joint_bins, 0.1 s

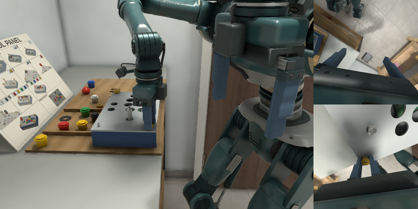R joints 103 16 -110 106 -82 71 123, 381 -12 81, -1 1 -100, -58 -81 0, 23. L joints 106 71 -78 124 -70 109 -123, 335 289 256, 0 0 -100, 0 100 0, 110. Torso joints 407. Base. Camera 546 537 401, -29 -86 -42, -95 32 -1

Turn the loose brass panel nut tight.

129 127 126 127 131 126 170 29 128 128 128 128 128 128 128 255 128 128 128 128
